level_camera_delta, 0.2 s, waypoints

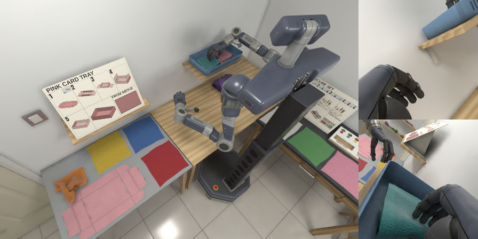R 271 838 1158, -33 93 -18, -81 -38 -45, 33, tips 15 22 124, 21 71 125, 4 70 125, -13 70 121, -27 72 110. L 47 943 840, 10 81 58, 10 57 -81, 35, tips 15 -22 124, 21 -72 126, 4 -72 125, -13 -72 122, -28 -75 109. Base. Camera 1225, 2 81 58, 100 -2 0

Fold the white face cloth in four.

R504496503500500500499t500500500i500500500m500500500r500499500l500500500 L500500500500500500501t500500500i500500500m500501500r500501500l500501500 B500500500
